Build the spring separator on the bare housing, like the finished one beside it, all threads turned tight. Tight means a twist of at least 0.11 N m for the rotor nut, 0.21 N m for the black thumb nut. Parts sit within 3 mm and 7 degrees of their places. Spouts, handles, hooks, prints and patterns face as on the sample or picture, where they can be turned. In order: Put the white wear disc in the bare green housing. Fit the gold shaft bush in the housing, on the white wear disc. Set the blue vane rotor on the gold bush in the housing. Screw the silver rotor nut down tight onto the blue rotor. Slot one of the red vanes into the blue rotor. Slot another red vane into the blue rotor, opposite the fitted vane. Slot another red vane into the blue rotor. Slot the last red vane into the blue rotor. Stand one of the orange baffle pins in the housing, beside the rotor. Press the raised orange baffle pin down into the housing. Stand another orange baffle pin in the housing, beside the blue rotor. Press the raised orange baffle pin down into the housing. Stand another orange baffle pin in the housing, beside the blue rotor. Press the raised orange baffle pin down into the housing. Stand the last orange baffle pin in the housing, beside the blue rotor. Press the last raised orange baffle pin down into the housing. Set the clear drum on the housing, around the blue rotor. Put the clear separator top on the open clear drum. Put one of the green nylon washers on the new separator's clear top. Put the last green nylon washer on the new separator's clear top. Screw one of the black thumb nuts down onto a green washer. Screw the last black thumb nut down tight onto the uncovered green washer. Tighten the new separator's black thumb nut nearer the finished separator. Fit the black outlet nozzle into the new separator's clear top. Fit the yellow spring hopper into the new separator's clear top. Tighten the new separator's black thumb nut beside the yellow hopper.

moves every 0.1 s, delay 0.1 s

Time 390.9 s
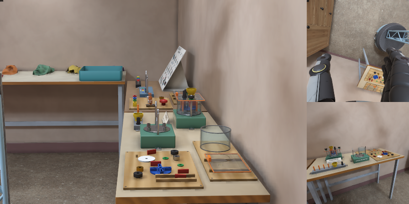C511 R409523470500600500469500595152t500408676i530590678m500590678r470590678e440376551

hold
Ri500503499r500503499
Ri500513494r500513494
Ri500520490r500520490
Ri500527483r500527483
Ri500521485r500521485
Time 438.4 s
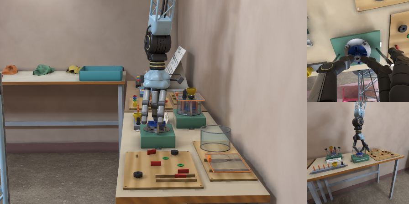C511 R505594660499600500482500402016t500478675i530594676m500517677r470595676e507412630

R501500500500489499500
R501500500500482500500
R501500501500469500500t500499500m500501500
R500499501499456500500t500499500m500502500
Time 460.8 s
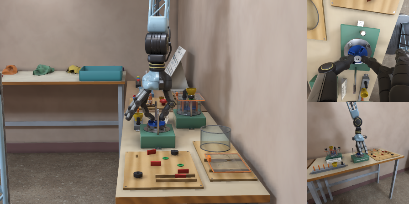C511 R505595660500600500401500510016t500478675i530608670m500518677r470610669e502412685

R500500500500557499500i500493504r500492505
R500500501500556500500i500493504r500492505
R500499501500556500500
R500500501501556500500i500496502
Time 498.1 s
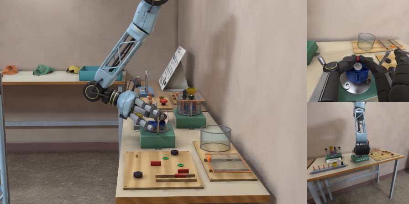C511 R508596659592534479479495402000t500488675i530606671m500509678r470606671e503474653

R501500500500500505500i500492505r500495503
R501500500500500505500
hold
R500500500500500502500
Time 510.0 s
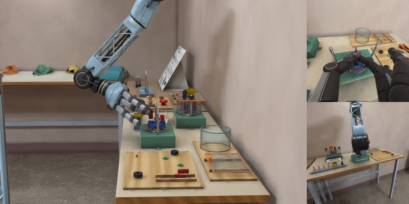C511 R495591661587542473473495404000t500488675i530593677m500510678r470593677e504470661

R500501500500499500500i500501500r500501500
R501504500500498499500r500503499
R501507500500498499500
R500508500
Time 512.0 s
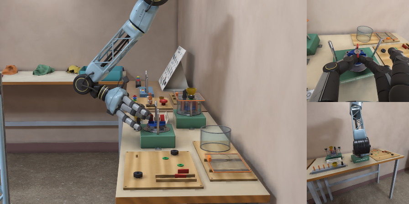C511 R495596662588542476476495403000t500489674i530594677m500510677r470595676e503474662

Rt500521489i500499500m500466480r500498501
Rt500516493i500496501m500473486r500495502
R499500498500498500500t500511496m500481491
R499500496500492500500i500499500r500499501
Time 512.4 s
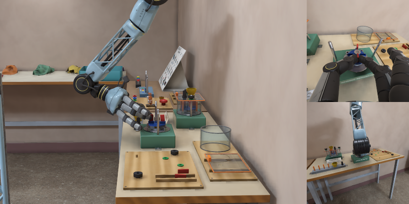C511 R495596662588542477477495403000t500488675i530591678m500510678r470591677e503474662

R500500494500488500500t500512495i500502499r500502499
R500500494500486500500t500514494i500503499m500479490
R500500495500489501500t500512495m500481491r500502499
R500500497500494501500
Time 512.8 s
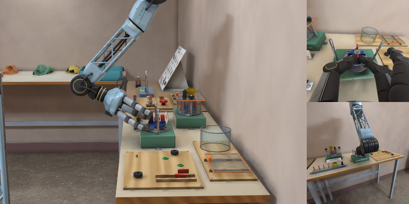C511 R495596660590542493494495400000t500487675i530593677m500510678r470593677e502474666

Ri500501500
hold
hold
Rt500507497m500489495
Rt500501500m500499500
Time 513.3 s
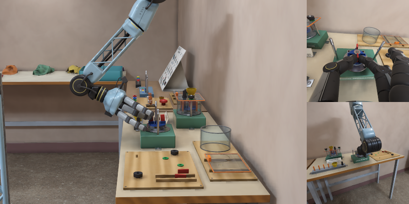C511 R495595660590542494496495400000t500487675i530594677m500510678r470594676e502473666

Rt500499500m500501500
hold
Rt500499500
Rt500499500m500500499
Rt500495500m500504500
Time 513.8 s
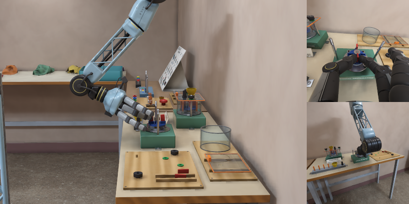C511 R495596660590542494496495400003t500485676i530594677m500512678r470594676e502473666

Rt500491500i500515492m500508500r500514493
Rt500493500i500520488r500520489
Rt500497500i500520487m500504500r500522486
Ri500515489m500501500r500516489
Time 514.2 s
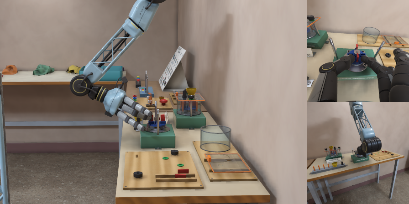C511 R495596660590542494496495400018t500478676i530612666m500519678r470612667e502473666

Ri500510492r500511491
Ri500507495r500506495
Ri500505497r500504497
R500495500
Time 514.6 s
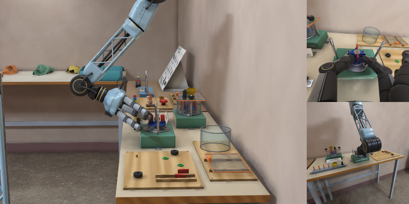C511 R495596660590542494496495400018t500478676i530624657m500519678r470624658e502473666

R500484500
R501472499500503502500e509471498
R502462497501509506500i500501499e514453489
R504459491501514510500e517437478
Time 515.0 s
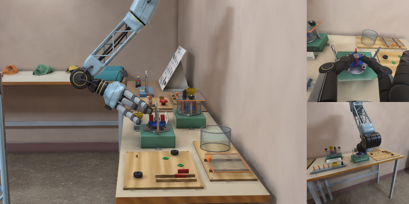C511 R495585659588546489490495401018t500478676i530623658m500519678r470625657e506462664

R508464480501516512500
R511471470502517513500i500502498
R514482460504518514500
R517495451506521516500
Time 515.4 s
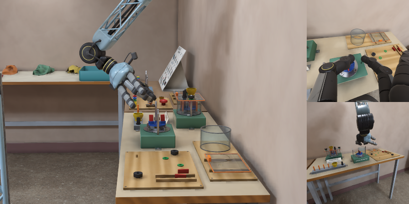C511 R499574648574561472468495405018t500478676i530623659m500519678r470625657e510435647

R519508444507523517500
R520517442509524517500i500503497
R520521443511524516500
R520521444512524515500
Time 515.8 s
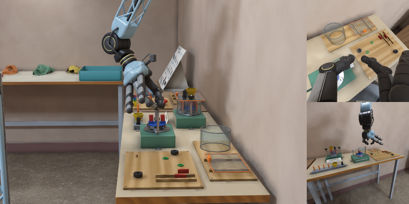C511 R506580624546579460439495421018t500478676i530623659m500519678r470625657e506418620

R519521444514523514500
R519522444515523513500
R518521445515523511500
R517519449515522509500
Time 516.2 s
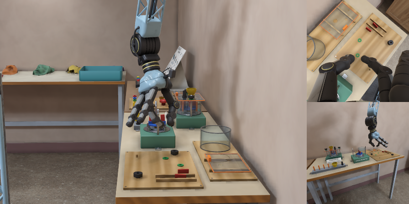C511 R513589601519592467417497444018t500478676i530622659m500519678r470625657e499411600

R515517455514519507500
R511512469510513504500
R506507482506508502500
R503505489504505502500
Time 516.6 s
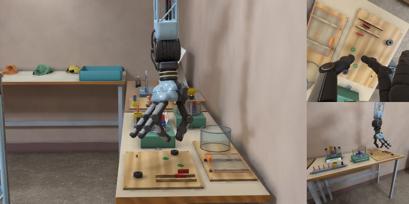C511 R518595587507597478407498462018t500478676i530622659m500519678r470625657e498412597

R502505490503504501500
R503505489503504501500
R502506488503505501500
R503506489504505501500e517509543
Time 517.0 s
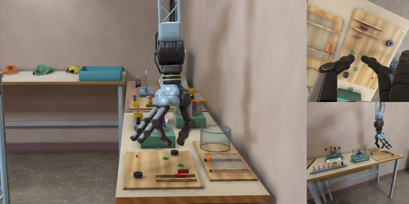C511 R519597582504598483405499468018t500479676i530622659m500519678r470625657e500414601

R503505490503505501500e521514559
R506503489503505501500e518517557
R507505485504506500500e513523544
R509511473508511501500e508533525
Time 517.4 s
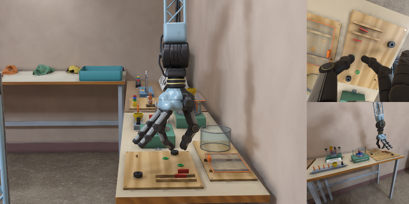C511 R521599578502599489403499476018t500478676i530622659m500519678r470625657e507421622

R510517467510514501500e503541501
R507519472508511501500e499535487
R503516483504506500500
R501509494
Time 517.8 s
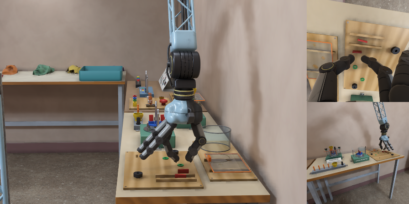C511 R524606567500600500400500491018t500479676i530622659m500519678r470625657e508435621

R500503499500501500500
hold
hold
R500504501500499499500
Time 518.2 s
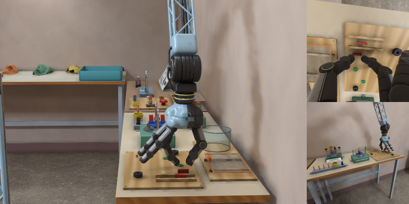C511 R524607567499600500400499492018t500479676i530622659m500519678r470625657e507436621

R500509501500498499500
R500510501
R500508500
R500505501
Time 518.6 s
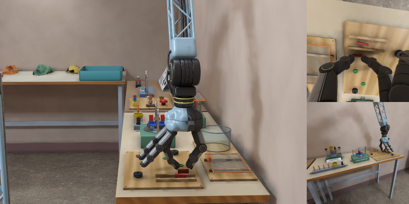C511 R524611567500600500401500490018t500479676i530622659m500519678r470625657e507439620

hold
R500501500
hold
Rm500499500
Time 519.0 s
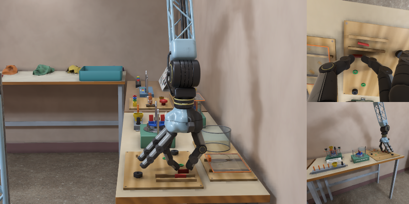C511 R524611567500600500401500490018t500479676i530622659m500520678r470625657e507439619

Rt500502500i500502498m500498500
Rt500505500m500495500
hold
Rt500505500m500494500
Rt500499500m500494500
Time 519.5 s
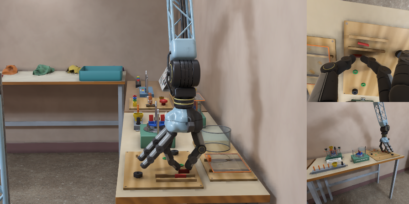C511 R524611567500600500401500490012t500482676i530621660m500517679r470625657e507439619

Rm500493499
Rm500493499
Rt500501500m500497500
Rt500504499i500502498m500495498r500499501
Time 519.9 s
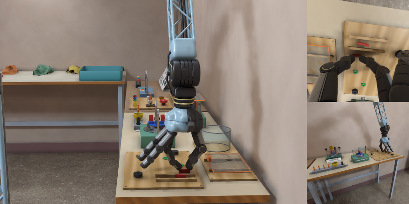C511 R524610567500600500401500490010t500480676i530621660m500513679r470625657e507438619

Rt500507498i500498501m500492496r500495504
R499502501i500495504r500492507
R499497501i500495504r500493506
R500491502i500497502r500492506
R503486507
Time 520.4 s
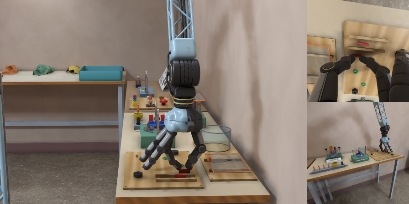C511 R524610567501600500401501490010t500480676i530613667m500514678r470617663e507437619

R506487512i500499500r500495503
R507498512r500494504
R504510509r500493505
R501511504
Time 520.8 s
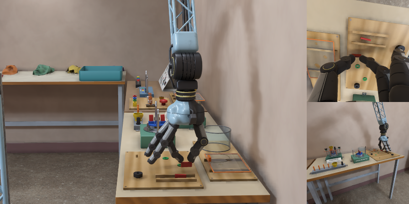C511 R526607571500600500401500490010t500480676i530606672m500514678r470609669e508436623

hold
Rr500500499
hold
Ri500506496r500500499
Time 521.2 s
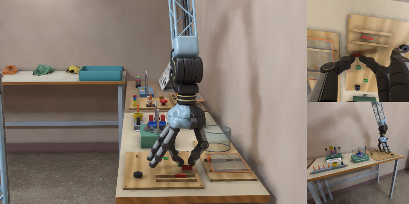C511 R526609572500600500401500490010t500480676i530605672m500514678r470605672e508437623

R500503501499500500500r500495502
R500505501498500500500
hold
R499502500
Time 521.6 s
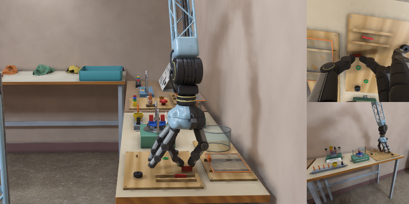C511 R526610572500600498401500490010t500480676i530608670m500514678r470601673e508438624

hold
R499500500
Rt500506498i500504497
Rt500504499i500505496m500495498r500506497
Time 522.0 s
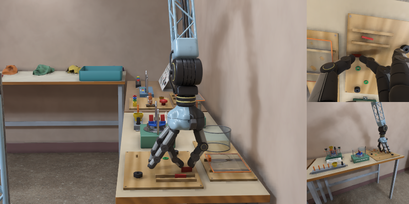C511 R526610572500600498401500490010t500480676i530608670m500514678r470601673e508438624

Rt500500499i500509494m500501499r500513492
Rt500498500i500517487m500506500r500521486
Rt500497500m500506500r500518487
Ri500509492
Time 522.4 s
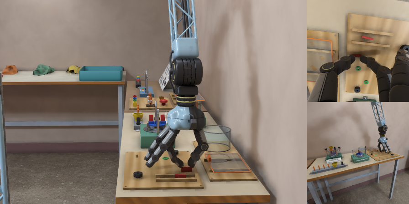C511 R526610572500600498401500490016t500479676i530620661m500518678r470620661e508438624

Ri500505496r500505496
Ri500505496
hold
Ri500503497
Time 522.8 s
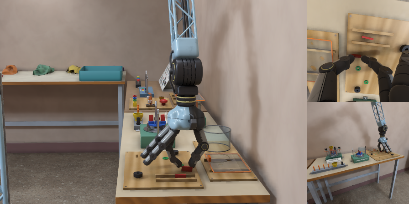C511 R526610572500600498401500490019t500478676i530624658m500520678r470625657e508438624

hold
hold
R500490500500498500500t500502499m500498499
R501482500501494500500t500506498i500497503m500491497r500497503
R502482499504484501500t500511496i500493506m500484494r500493506
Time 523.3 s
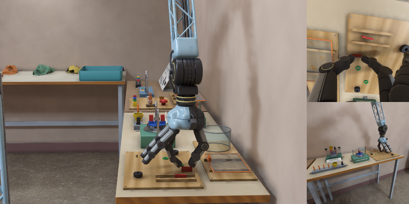C511 R526608572500600498401500488017t500478676i530625657m500519678r470625657e508434624

R501491499508474503500t500514495i500493506m500480492r500493506
R503496499509468505500t500497502i500502498m500506503r500502498
R505497499509466506500m500512505r500505495
R505497500508466508500t500494502e501518506
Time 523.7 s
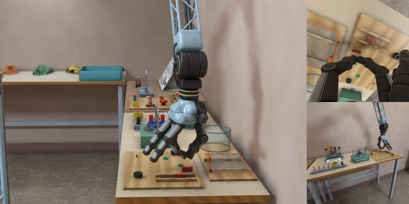C511 R527604572495600507412499452003t500485674i530621660m500510676r470621660e507435620

R505499500507466508500
R507500501506466509500i500501499
R507501500504466509500
R506502501503466510500
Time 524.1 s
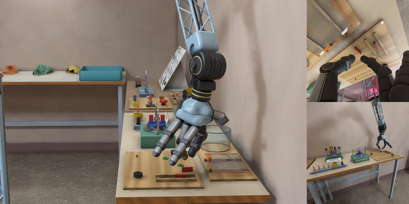C511 R529603572478597510446497416014t500480676i530624657m500518678r470624657e508443624

R505503501502466510500
R505504502501466510500
R503505502500469509500
R502508502499477507500
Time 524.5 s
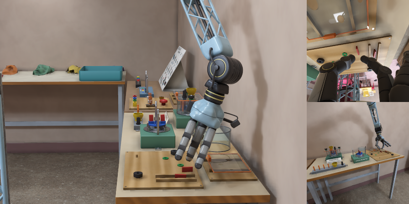C511 R531605572463593498493495400014t500480676i530624657m500518678r470624657e508452632

R501509501499485504500
R500507500499493502500
hold
R500500500500500500500
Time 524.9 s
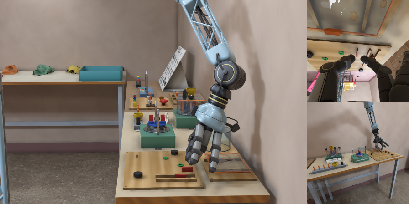C511 R531608572459590489513494401014t500480676i530624657m500518678r470624657e508457635

hold
R500501500
R500507500
R500514501
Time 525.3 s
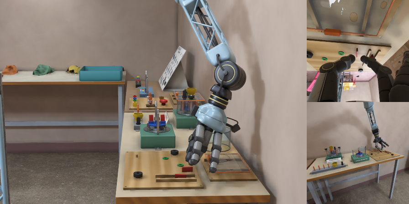C511 R531608572459590490513494401014t500480676i530624657m500518678r470624657e507458634

R499516501
R501512501
hold
R500502500
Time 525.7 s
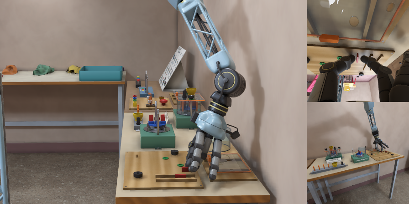C511 R531613573458590490513495401014t500481675i530624657m500518678r470624657e506463633

R500501500
hold
Rt500500501m500499500
Rt500504501m500495500
hold
Rt500505500m500495500
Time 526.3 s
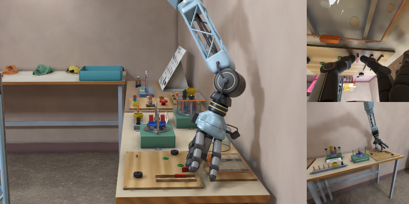C511 R531613573459590490513495401009t500482676i530624657m500514678r470624657e506462633

Rt500506500m500495500
Rt500506500m500495500
Rt500505500m500495500
Rt500502499i500499501m500496498r500499501
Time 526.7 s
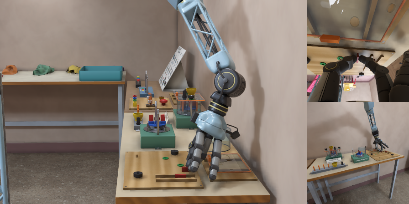C511 R531613573459590490513495401002t500486677i530624657m500511679r470624657e506462633

Rt500504497i500493506m500492496r500496504
Rr500493506
Rt500507498i500492506m500491497r500492506
Ri500492506m500492497r500492506
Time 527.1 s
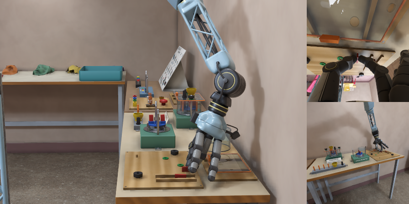C511 R531613573459590490513495401001t500486676i530618663m500510678r470618662e506462633

Rt500506498i500492506r500492506
Rt500506498i500492505r500492505
Ri500492505r500492505
R500500499t500508497i500494504m500488495r500493505
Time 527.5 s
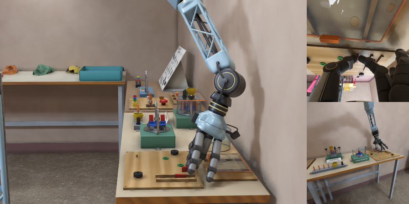C511 R531613573459590490513495401000t500487676i530607670m500510678r470608669e506462633

R500494500t500516493i500497502m500475488r500496503
R499487501500498499500t500525487i500497501m500463478r500496502
R497479509500495495500t500522489i500496502m500468481r500495503e507464518
R493475517501492491500t500516493i500492504m500476488r500492504e509450524
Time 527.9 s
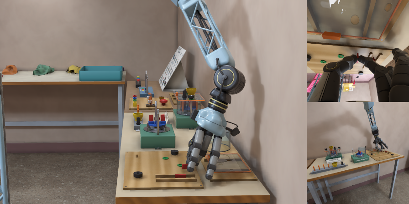C511 R531609574462592489516495401000t500488676i530603672m500509678r470603672e508455636

R490474525502488488500t500514494i500491504m500478489r500492504e508440522
R487477528503486487500i500494503r500495502e505439513
R488478528503486487500t500518491m500472485r500497501
R489481525504488488500t500521490m500468482
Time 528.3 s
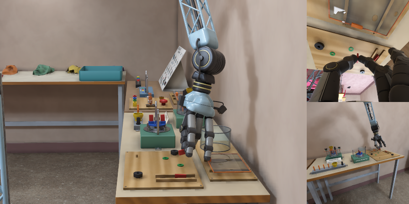C511 R527599584482597487532493406000t500488676i530595676m500509678r470595676e510430642

R491483521504489490500t500524488m500465479
R491486518504490491500t500526486m500461476
R491487519505491491500t500527485m500460474
R491487520505491491500
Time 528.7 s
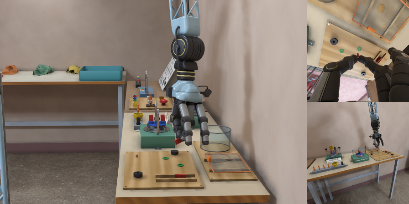C511 R524593593498599490545492411000t500488676i530595676m500509678r470594676e506412626

R492487518505491492500
R492488518506491492500
R493489518506491492500e473487432
R493489516506492492500e470492432
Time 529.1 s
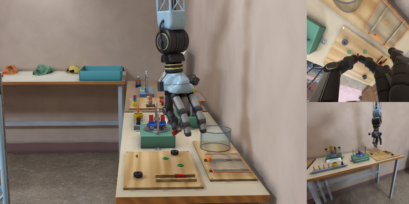C511 R521587601511599497556491418000t500488676i530595676m500509678r470594676e498403602

R493489516507492493500
R493489518507491493500
R492488520508490492500
R491486521509490491500
